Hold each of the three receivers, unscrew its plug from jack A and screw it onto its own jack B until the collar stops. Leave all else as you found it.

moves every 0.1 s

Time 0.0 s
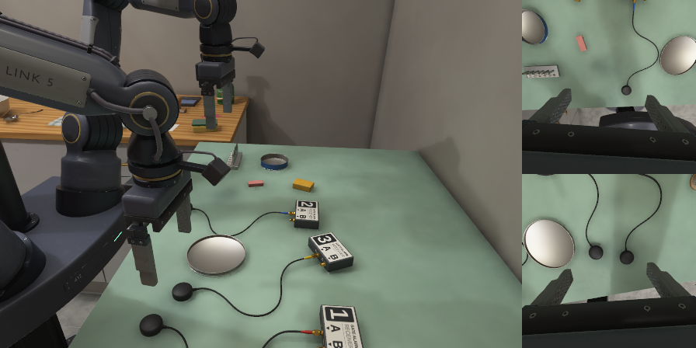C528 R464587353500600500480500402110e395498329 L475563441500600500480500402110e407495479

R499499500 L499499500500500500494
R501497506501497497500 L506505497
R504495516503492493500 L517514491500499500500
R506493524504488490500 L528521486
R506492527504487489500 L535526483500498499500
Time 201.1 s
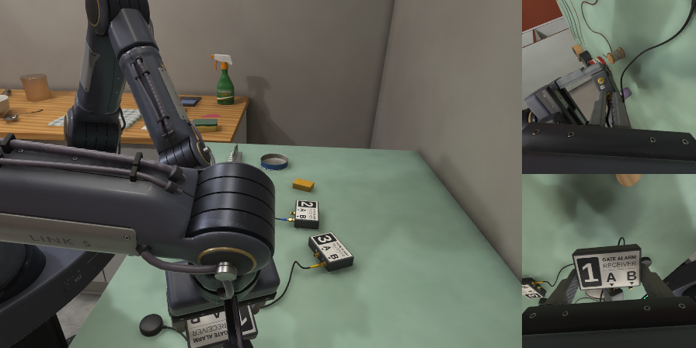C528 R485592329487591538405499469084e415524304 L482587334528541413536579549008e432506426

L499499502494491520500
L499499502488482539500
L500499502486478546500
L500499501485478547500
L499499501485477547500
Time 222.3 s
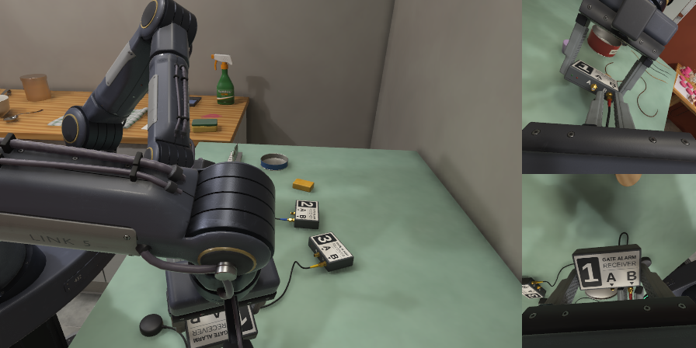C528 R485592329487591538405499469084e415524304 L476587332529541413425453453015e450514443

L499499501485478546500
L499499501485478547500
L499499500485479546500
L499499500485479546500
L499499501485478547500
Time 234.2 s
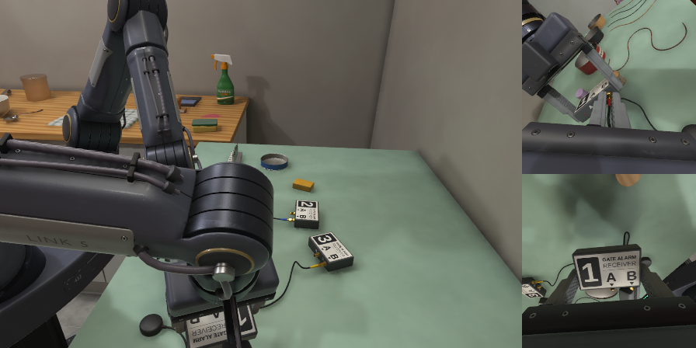C528 R485591329487591539405500469084e415524304 L476587331528541413431572512008e438507433

L499499501514521453500
L499499501515522453500
L499499501515522453500
L499499501515522453500
L499499501513520457500
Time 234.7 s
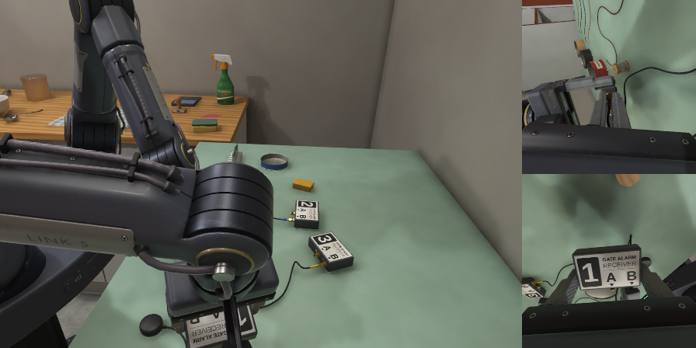C528 R484592329487591538405500468084e415524304 L476587331529541414519586547008e426504423

L499499501508513473500
hold
hold
L499499501500500500500
L499499501500500500510
L499499501500500500507
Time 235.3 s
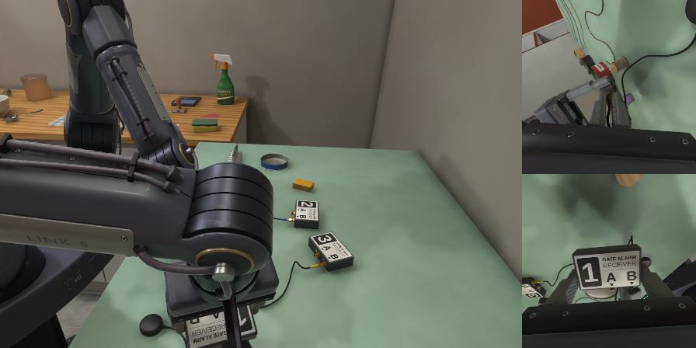C528 R484592329487591538405500469084e415524304 L476587331528541413536579549008e423504420

hold
hold
L499500502499498503500
L499500502494490519500
L499499502488482537500
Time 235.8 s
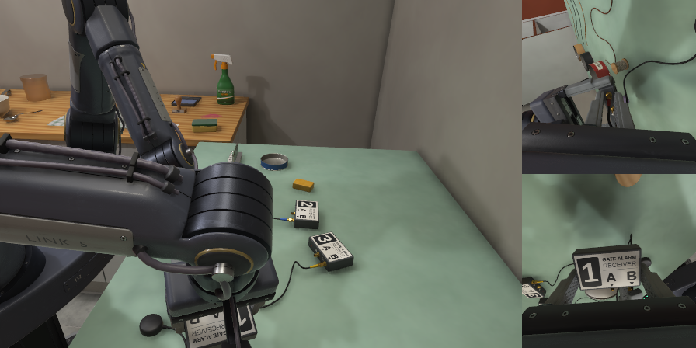C528 R484592329487591538405500469084e415524304 L476587331529541414516587547015e424504421

L500499501485479546500
L500499501485478547500
L499499501485478547500
L498499501485478547500
L499499502485477548500
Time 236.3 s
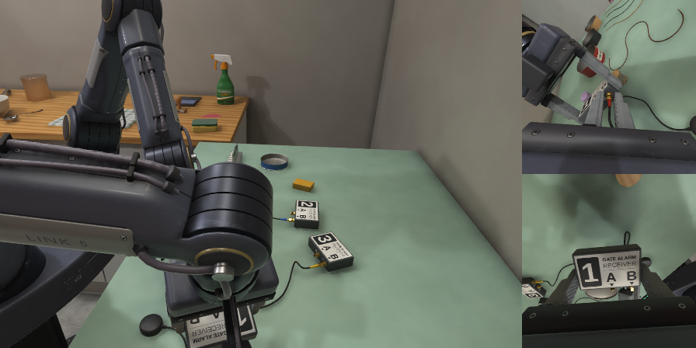C528 R484592329487591538405500469084e415524304 L476587331529541414428569509015e436506431

L499499501485478546500
L498499501485478546500
L498500501485479546500
L499500501485478547500
L499499501485478547500
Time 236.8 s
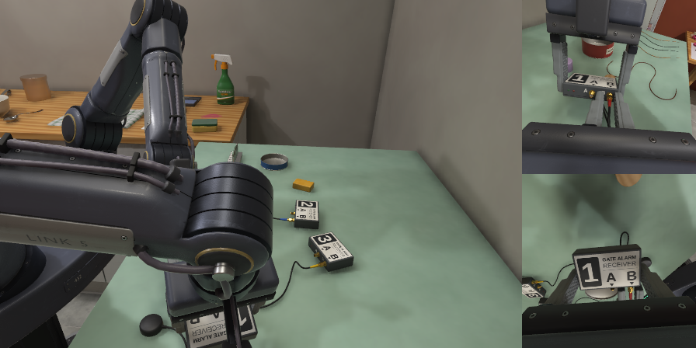C528 R485592329487591538405500469084e415524304 L476587331529541414408486463015e446511439

L499498501485479546500
L499499502485479546500
L499499501485478546500
L499500501485478546500
L499499501485479546500
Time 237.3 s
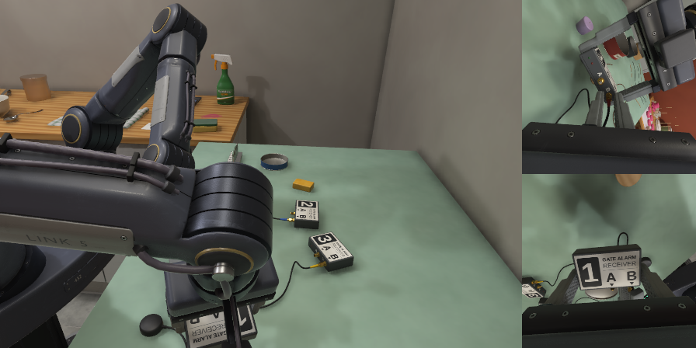C528 R484592329487591538405500469084e415524304 L476587331529541413474416452015e454518446

L499499501485478547500
L499499501485479546500
L499499501485478547500
L500499501485478547500
L499499501485478547500
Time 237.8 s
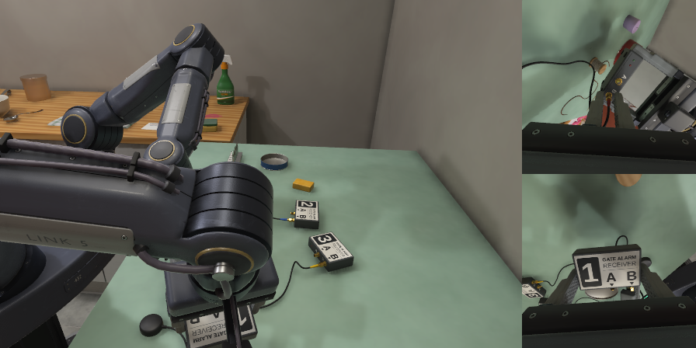C528 R484592329487591538405500469084e415524304 L476587331528541413564424485015e462527452

L499499501485478547500
L499499501485478546500
L499499501485478547500
L499499501486479543500
L500499501491487527500
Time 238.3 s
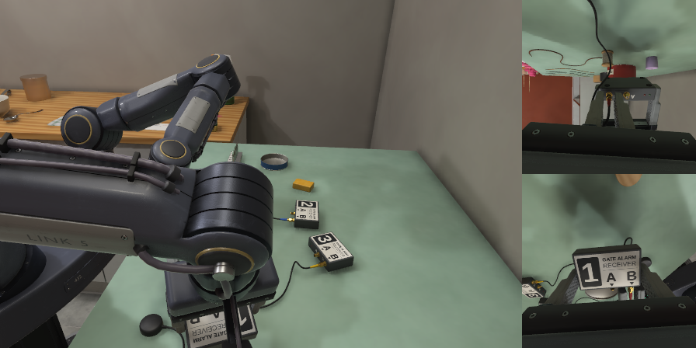C528 R485592329487591538405500469084e415524304 L476587331529541413595497530015e471543457

hold
hold
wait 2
L499499501500500500485
hold
hold
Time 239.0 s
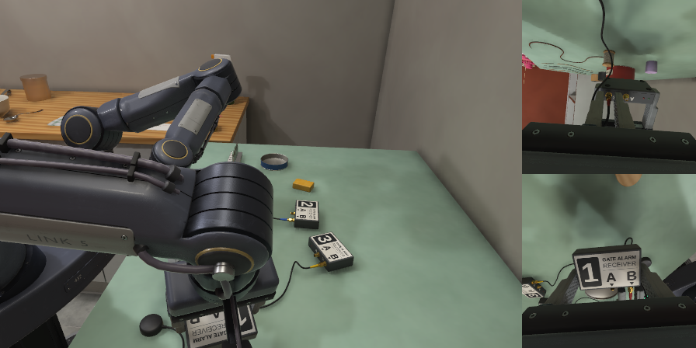C528 R484592329487591538405500469084e415524304 L476587331528541413595501531011e472545458

hold
hold
hold
L499499501501501496500
L499499501506509480500
L499499501512518463500
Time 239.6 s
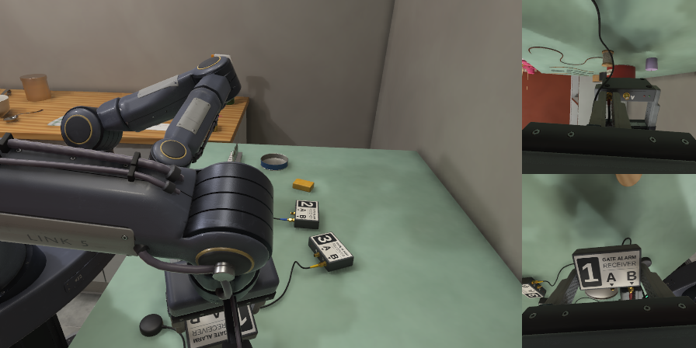C528 R485592329487591538405500469084e415524304 L476587331529541413596487526008e471542457

L499499501514521455500
L499499501514522453500
L499500501515522453500
L500499501515522453500
L500499501515522453500
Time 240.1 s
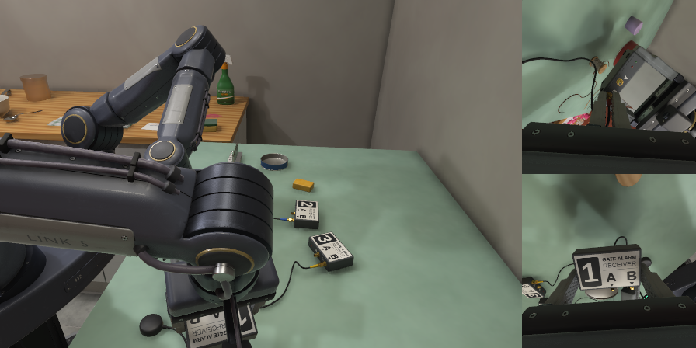C528 R485592329487591538405500469084e415524304 L476587331528541413552417478008e462527452

L500499501514521454500
L499499501514521454500
L500499501515522453500
L500499501515522453500
L500499501514521454500
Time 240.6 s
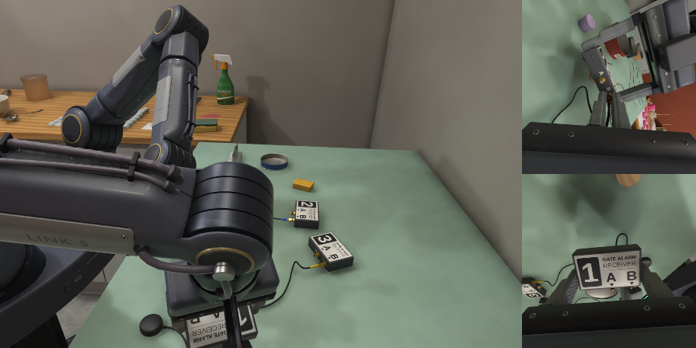C528 R485591329487591538405500469084e415524304 L476587331528541413460423450008e454518446

L499499501514522453500
L499499501515522453500
L500499501515521454500
L500499501514522453500
L500499501514522452500
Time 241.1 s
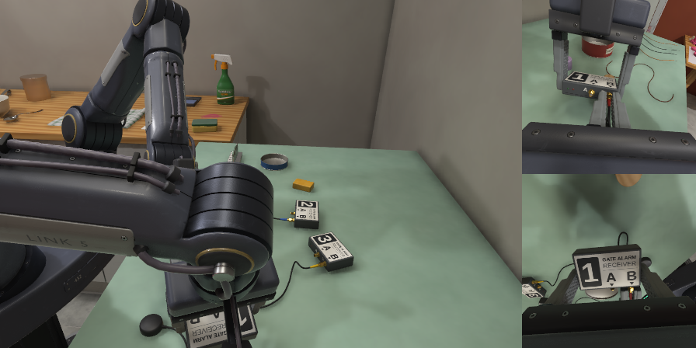C528 R485591329487591539405500469084e415524304 L476587331528541413405501469008e446511440

L499499501514521454500
L499499501515521454500
L499499501515522453500
L500499501515522453500
L500499501514522453500
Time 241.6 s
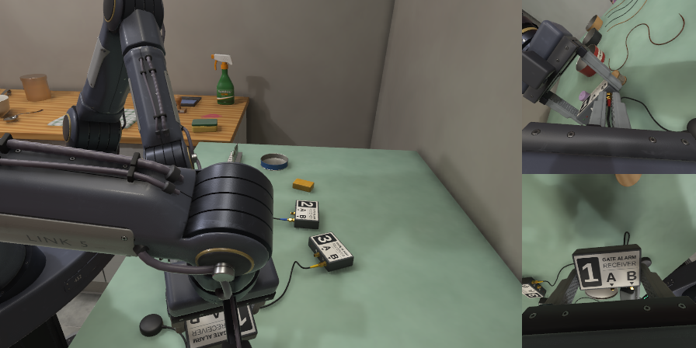C528 R485591329487591539405500469084e415524304 L476587331528541413439577517008e436506431

L499499501514522454500
L499499501514521454500
L499499501515522452500
L499499501514521456500
L499499501509513472500
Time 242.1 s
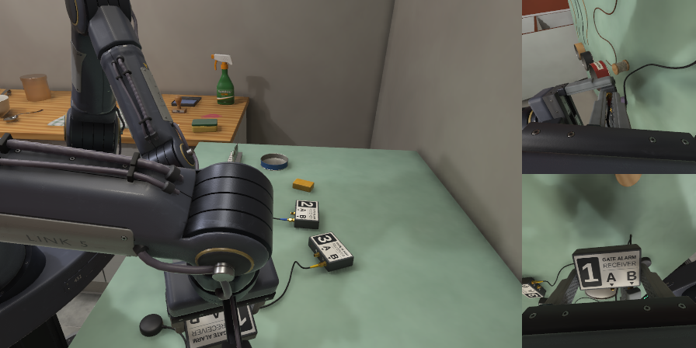C528 R484591329487591539405500469084e415524304 L476587331528541413527583548008e424504421

hold
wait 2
L499499501500500500510
L499499501500500500507
hold
hold
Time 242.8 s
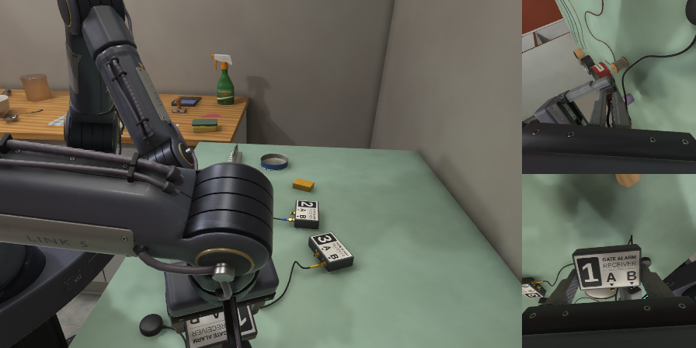C528 R484592329487591538405500468084e415524304 L476587331528541414536579550011e423504420

hold
hold
L500499502496495510500
L500500502490486529500
L500500502487480542500
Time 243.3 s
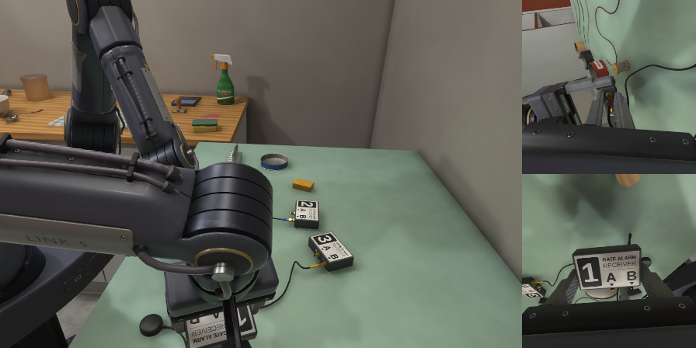C528 R484592329487591538405500469084e415524304 L476587331529541413507589544015e425504422

L499499501485478547500
L499498501485478547500
L498499501485478546500
L499499501485478548500
L499500501485478547500
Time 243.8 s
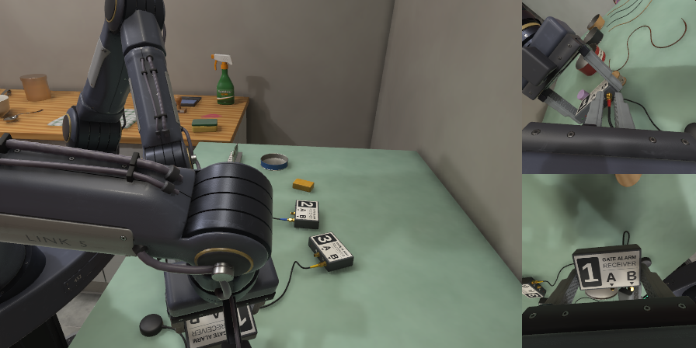C528 R484592329487591538405500469084e415524304 L476587331529541413428569509015e437507432

L500499502485478546500
L498499501485479546500
L498499501485478547500
L499499501485478548500
L499500501485478548500
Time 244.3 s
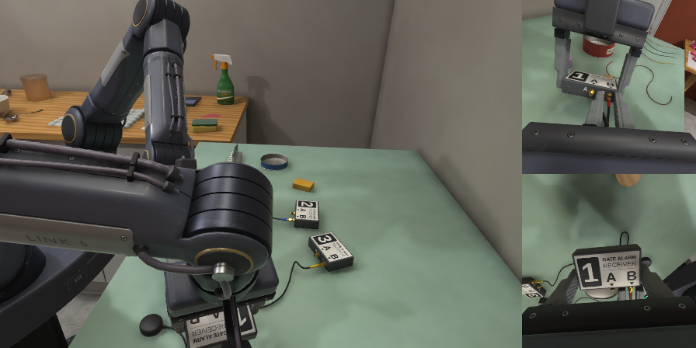C528 R484592329487591538405500469084e415524304 L476587331529541414411477460015e447512440

L500499501485478547500
L499499501485479546500
L498499501485478546500
L499499501485478546500
L499499501485478546500
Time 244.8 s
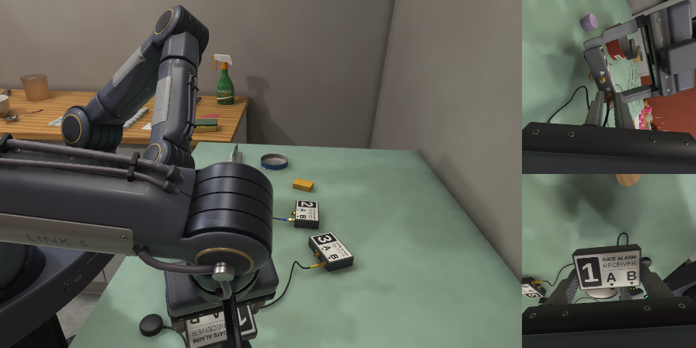C528 R484592329487591538405500469084e415524304 L476587331529541413483413453015e455518446

L500500502485479546500
L499499501485479546500
L499499501485478547500
L499499501485478546500
L499499501485478546500
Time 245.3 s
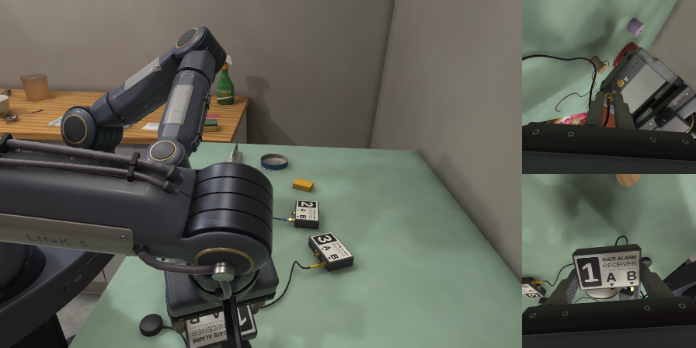C528 R484592329487591538405500469084e415524304 L476587331529541413570430490015e463528452

L499499501485478547500
L499499501485478547500
L499499501485478547500
L499499501488483536500
L500499501494492516500
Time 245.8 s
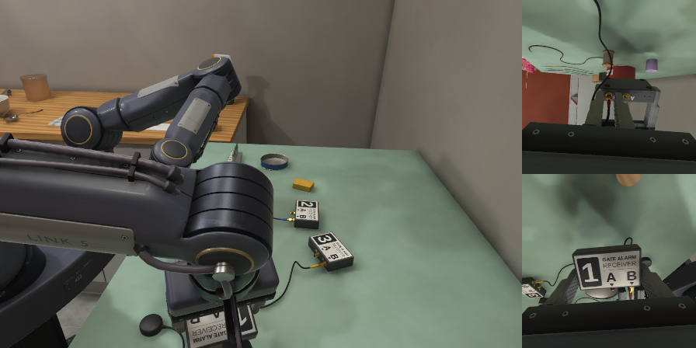C528 R485592329487591538405500469084e415524304 L476587331529541413595496530015e472544457

hold
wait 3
L499499501500500500485
hold
hold
hold
